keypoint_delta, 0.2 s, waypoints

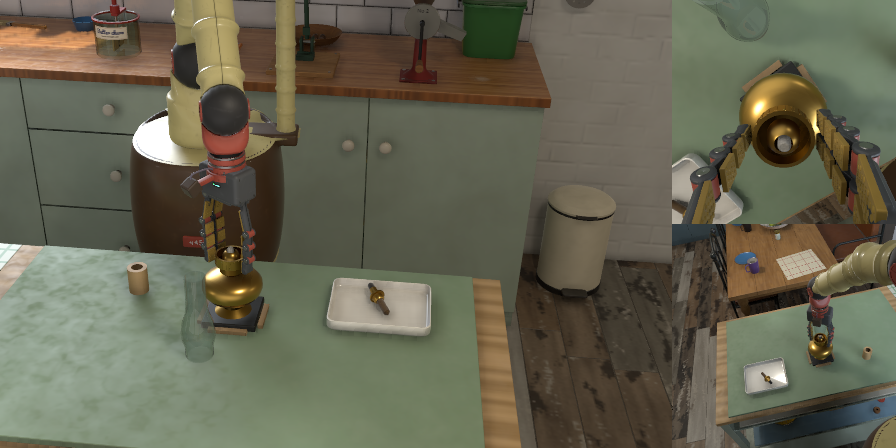R -171 773 1293, 0 100 0, -78 0 63, 67. Camera 914, 1 48 88, 100 -2 0

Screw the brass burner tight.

R500500500488500518513501481
